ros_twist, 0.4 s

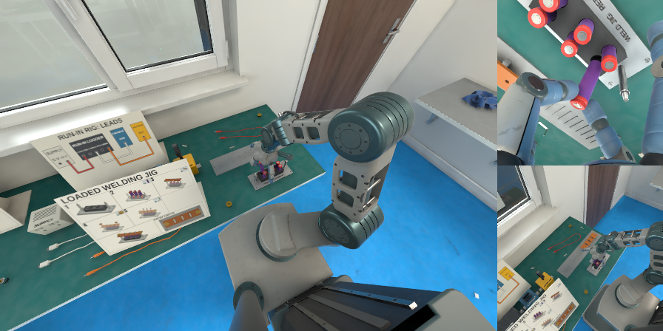R 385 -90 110, 22 1 -97, -7 100 0, 13, tips 0 -16 157, 97 0 156, 0 16 157, -98 0 156. Base. Head -23 57. Camera 4 136 766, 50 -21 -84, -39 -92 0

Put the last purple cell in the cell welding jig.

twist: {linear: {x: -0.002, y: 0.000, z: 0.001}, angular: {x: 0.00, y: 0.00, z: 0.00}}
gripper: {position: 0.001}
thumb: {thumb_x: 0.000, thumb_y: 0.000, thumb_z: 0.000}
index: {index_x: 0.000, index_y: 0.000, index_z: 0.000}
middle: {middle_x: 0.000, middle_y: 0.000, middle_z: 0.000}
ring: {ring_x: 0.000, ring_y: 0.000, ring_z: 0.000}
cmd_vel: {linear: {x: 0.000, y: 0.000}, angular: {z: 0.000}}
head: {pan: 0.00, tilt: 0.00}
